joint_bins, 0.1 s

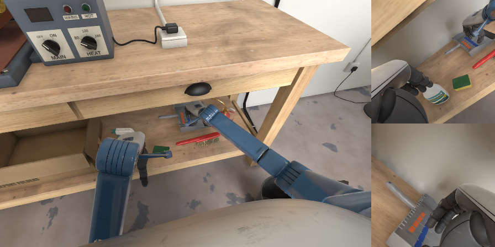R joints 26 27 -35 82 13 -43 30, 860 -234 106, 25 3 -97, 96 11 25, 36, tips 21 37 177, 30 95 178, 5 96 177, -18 96 173, -39 98 155. L joints 4 1 -31 139 -16 -109 22, 506 56 312, 0 0 -100, -100 0 0, 136, tips 21 15 175, 30 -148 177, 6 -149 178, -18 -150 173, -40 -147 146. Torso joints 54. Head -14 48. Camera 131 -20 920, 65 -16 -75, -24 -97 0

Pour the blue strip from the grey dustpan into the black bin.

128 128 128 128 128 128 128 68 128 128 128 128 128 128 128 128 128 128 128 128 128 128 128 128 128 128 128 128 128 128 255 128 128 128 128 128 128 128 128 128 128 128 128 128 128 128 128 128 128
